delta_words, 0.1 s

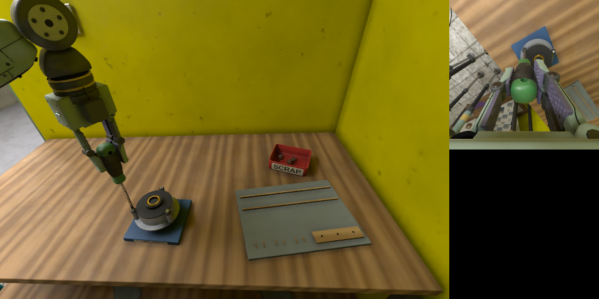R -258 262 353, -1 100 0, 58 0 82, 31. Base. Camera 511, -3 58 81, 100 6 0

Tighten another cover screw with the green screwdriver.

R left 1 down 4 cw 30 close 9 B500500500
